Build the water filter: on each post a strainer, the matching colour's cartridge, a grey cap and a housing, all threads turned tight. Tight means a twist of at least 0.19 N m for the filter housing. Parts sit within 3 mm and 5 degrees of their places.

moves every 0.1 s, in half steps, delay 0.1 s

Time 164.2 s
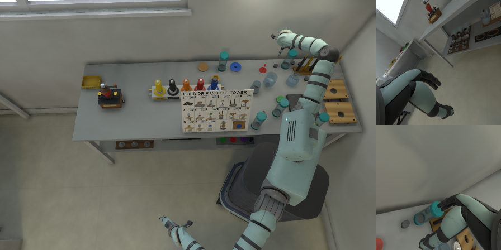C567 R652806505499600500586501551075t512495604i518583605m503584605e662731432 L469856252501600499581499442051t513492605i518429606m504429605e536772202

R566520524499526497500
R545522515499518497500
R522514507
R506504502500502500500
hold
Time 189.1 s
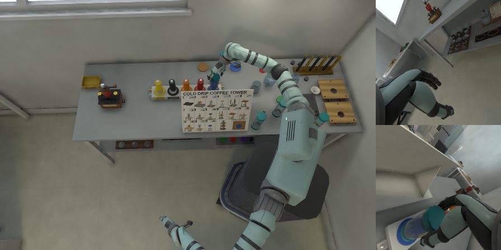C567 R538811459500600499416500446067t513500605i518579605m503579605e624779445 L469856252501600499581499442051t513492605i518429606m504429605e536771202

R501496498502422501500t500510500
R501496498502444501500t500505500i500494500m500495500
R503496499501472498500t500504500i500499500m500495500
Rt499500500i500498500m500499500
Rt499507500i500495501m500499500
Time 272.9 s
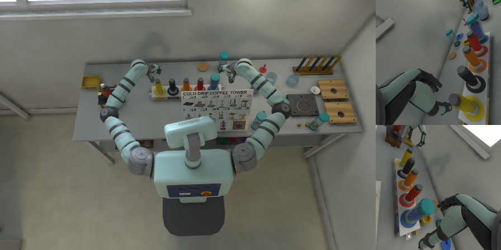C567 R553797450500600500439500579075t513495605i518583606m504583606e610762373 L447802455500600500447500415039t513486605i518435605m504436605e397770374

R619496475
R618498472500502500500
R618498470500512500500
R617498467498524499500
R616498466498532499500
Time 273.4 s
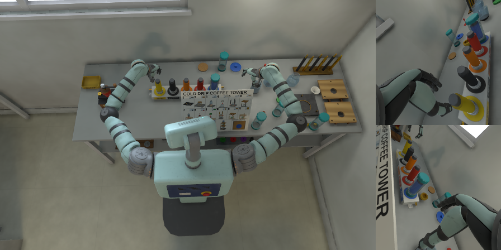C567 R587797443500600501442499582075t513495605i518583606m504583606e624760355 L447802455500600500447500415040t513487605i518434605m504435605e397770374

R615498463500536500500
R613498459500540500500
R612498456498542499500
R612500456498542499500
R612502454498542499500
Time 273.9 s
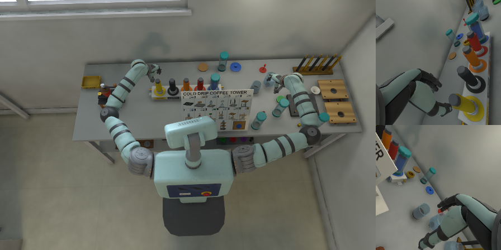C567 R619797433499600500474500597075t513495605i518583606m504583606e631751337 L447802455500600500447500415040t513487605i518434605m504435605e397770374

R609502450501542498500
R609502447501542498500
R607504446498542499500
R607506443498542499500
R605506442498540499500
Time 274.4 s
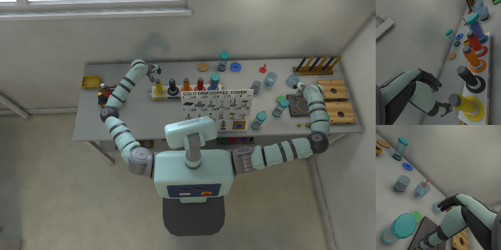C567 R648799421499600500511500599075t513495605i518583606m504583606e631742326 L447802455500600500447500415040t513487605i518434605m504435605e397770374

R603508441500540500500
R603512438501542498500
R599516436499540497500
R590520439498536499500
R576526447498532499500
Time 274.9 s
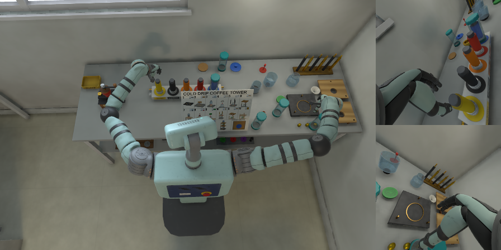C567 R680803403500600500552500586075t513495605i518583606m504583606e630739323 L447802455500600500447500415040t513487605i518434605m504435605e397771374

R554532461499522497500
R531532475499514497500
R513518487
R501504496500502500500
hold
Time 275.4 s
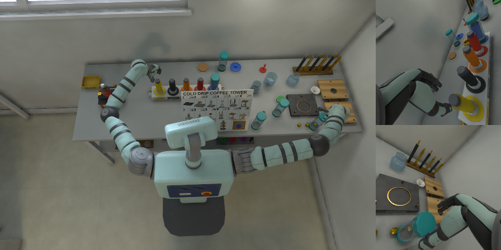C567 R694810394500600500567500574075t513495605i518583606m504583606e632743324 L448802455500600500447500415040t513487605i518434605m504435605e397771374

hold
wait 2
R497496498
R495494497
L497498498
hold
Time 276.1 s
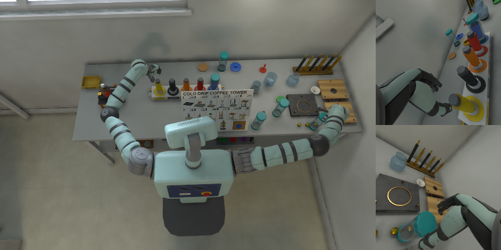C567 R693810394500600500567500574075t513495605i518583606m504583606e632743324 L448802455500600500447500415040t513487605i518434605m504435605e397771374

hold
hold
R498514499
R498532499t500502500i500498500m500498500
R498534499i500499500m500500499
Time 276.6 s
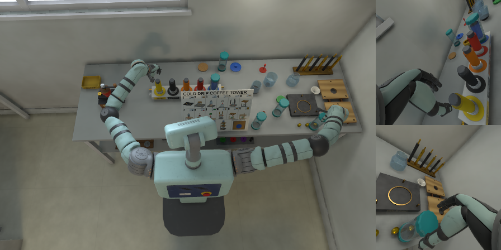C567 R693813394500600500567500574075t513495605i518583606m504583606e632744324 L447802455500600500447500415040t513487605i518434605m504435605e397771374

R498528499t500507501i500496501m500498500
R497516498t499503500i500497500m500496500
R498506496t499508500i500491500m500491500
Rt500509499i500491499m500488500
Rt500509499i500491499m500494500
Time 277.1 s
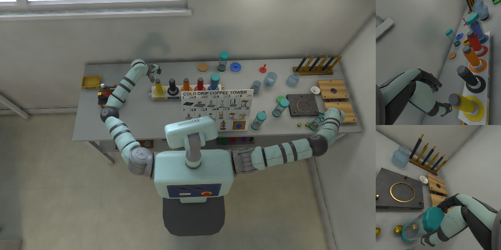C567 R693819394500600500567500574060t513503605i517575606m504576605e633747325 L447802455500600500447500415040t513487605i518434605m504435605e397771374

Rt500499500i500497500m500499500
Rt500503500i500499500m500499499
Rt500510500i500496500m500497499
R498492499t501516499i500492500m500495499
R500480500m500495500
R502464501t501516499i500490500m500493500
R503442499t500515499m500492500
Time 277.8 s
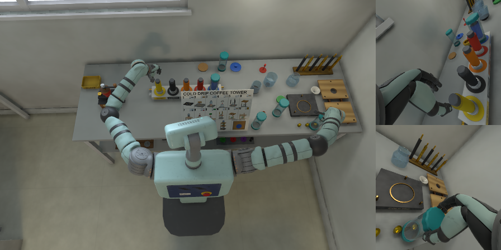C567 R693818394500600500567500574053t513507605i518572605m504573605e633747325 L447802455500600500447500415040t513487605i518434605m504435605e397771374

R498426499500498500500i500489499m500492499
R477430499500488500500m500493499
R452442500500476500500
R426458499500468500500e486456470
R409474500500466500500
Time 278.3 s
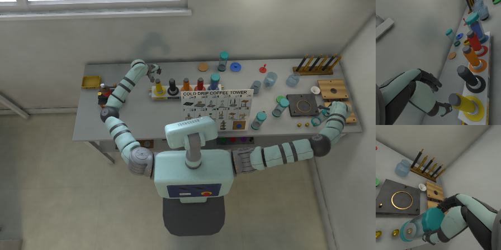C567 R689802395500600500560500580053t513506605i518571605m503572605e630738322 L447802455500600500447500415040t513487605i518434605m504435605e397771374

R419486500502472501500
R438494500501478503500
R465496499
hold
hold
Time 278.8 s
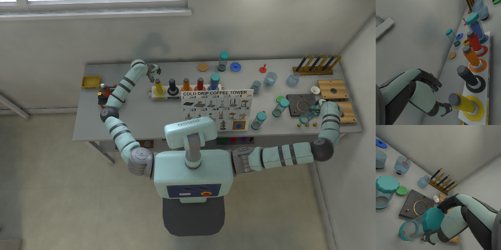C567 R671799395500600500541500591053t513506605i518571605m503572605e627730315 L447802455500600500447500415040t513487605i518434605m504435605e397771374

hold
L498494496
R497488498e503498499 L498486496e504492501
R497474498e505488496 L498474496e508480498
R499460494501498498500e507476493 L498460496e512468496
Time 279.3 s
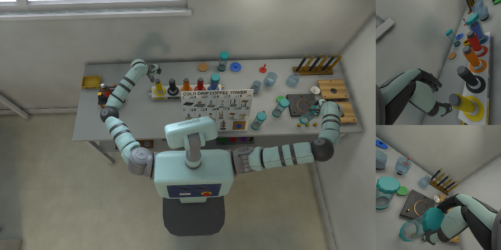C567 R671799396499600500541500591053t513506605i518571605m503572605e627730315 L447801455500600500447500415040t513487605i518434605m504435605e397770374

R500452493e507470493 L498452496e515462495
R498444496e506468494 L498444496e517458497
R498450499e508472496 L498450496e517462497
R498458499e508472496 L498460499e515464495
R498458499e507472497 L497464501502500501500e515464495
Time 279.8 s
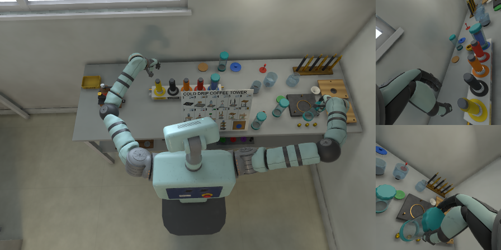C567 R671787395500600501540499592053t513506605i518571605m503572605e628721312 L447789455500600500447500415040t513487605i518434605m504435605e400759372

R497458498e507472497 L498462499e515464495
R497456498e507472497 L498458496e515464495
R497458498t501516499i499491500e507472497 L498460496e517464497
R499458497e506470499 L497460498e517462497
R499456497e506470499 L498460499e517460497
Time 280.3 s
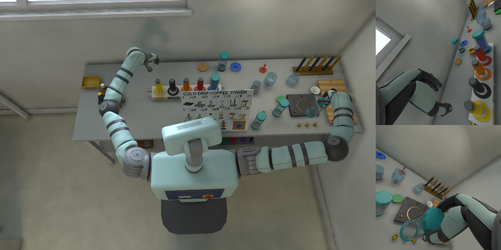C567 R671776395500600500540500592053t513506605i518571605m503572605e630712310 L447778455499600501447500415040t513487605i518434605m504435605e404748371

R497458498e506470499 L498460499e516462498
R497458501e504470501 L498460499498500499500e517464499
R498462499e504472501 L497464498e517468499
R497470498e506476502 L498474499e514472497
R497482498e505486503 L498488499e513486499
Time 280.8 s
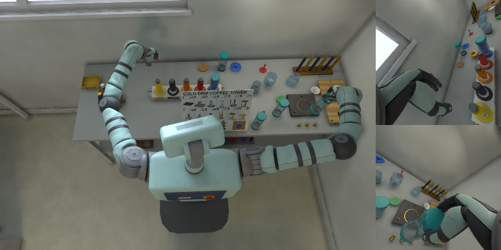C567 R671764396500600500540500592053t513506605i518571606m503572605e631703310 L447767455500600500447500415040t513487605i518434605m504435605e408738370

L497496498
hold
hold
hold
hold
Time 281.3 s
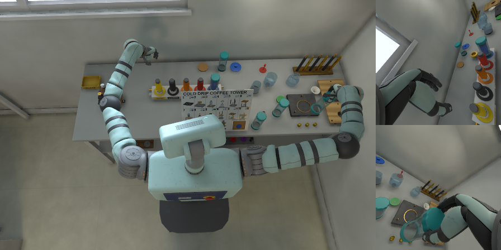C567 R671763396500600500540500592053t513506605i518571606m503572605e631701310 L447766456500600500447500415040t513487605i518434605m504435605e409736369

R498494496 B502503500
B507511500
B514523499
B520534499
R481488507498500499500 B526542499
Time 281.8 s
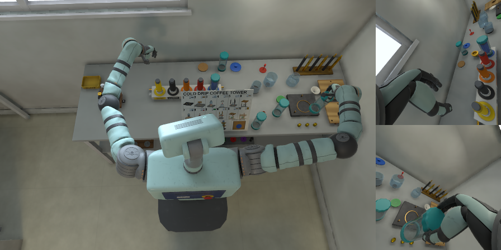C567 R668764397499600501540500592053t513506605i518571606m503572605e626701313 L444765457499600500447500415040t513487605i518434605m504435605e404736373

B530548499
B531550499
B529549499
B527545499
B523538500
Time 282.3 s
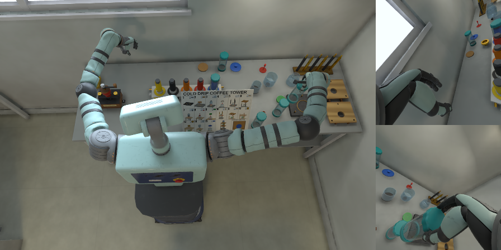C567 R642762412500600500540500592053t513506605i518571606m503572605e600701327 L418767473500600499447500415040t513487605i518434605m504435605e378736388

B517528500
B510517500
hold
hold
R485502516502488501500 L510492492 B500500500
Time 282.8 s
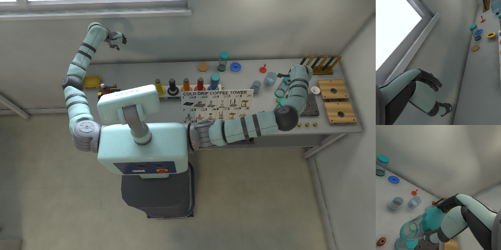C567 R625762421500600500540500591053t513506605i518571606m503572605e586701335 L401766482500600500446500416040t513487605i518434605m504435605e364736395

R450498546500474500500
R417494568498464499500
R396492578500456500500
R391492575502452501500
R394494567502454501500
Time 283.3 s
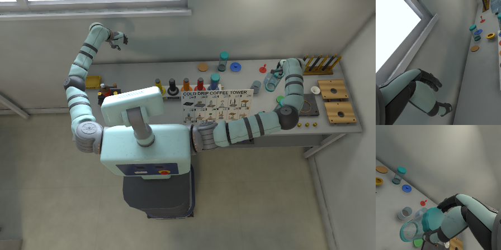C567 R614763432500600499520501598053t513506605i517571606m503572605e588708342 L403766481500600500446500416040t513487605i518434605m504435605e364736396

R392496559502454501500
R388496551502454501500
R382496545500454500500
R377494541500452500500t500516499i499490499m501493499
R374494535502452501500e476524558
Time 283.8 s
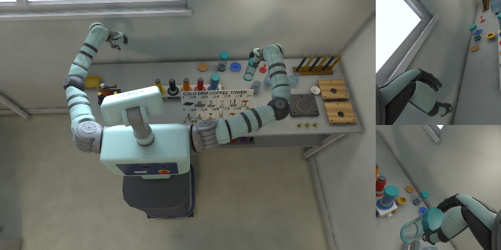C567 R580763451500600499470501596053t513506605i517571606m503572605e586719357 L403766481500600500446500416040t513487605i518434605m504435605e364736396

R374496525502454501500
R373496515502454501500
R373498508500454500500
R375502502500454500500
R376510495501456503500
